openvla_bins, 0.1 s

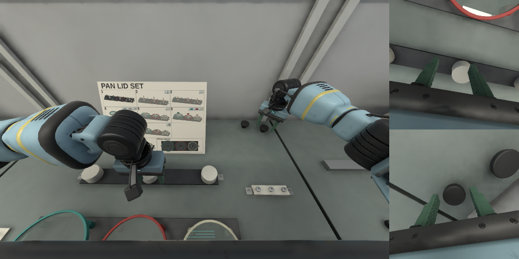R 356 -16 655, 0 70 72, -76 -47 45, 58. L -135 153 400, 0 70 72, -100 0 0, 57. Base. Head 0 46. Camera 494, 0 -70 -72

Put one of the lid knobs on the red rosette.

128 129 128 128 128 128 135 128 128 128 128 128 128 132 128 128 128 128 128
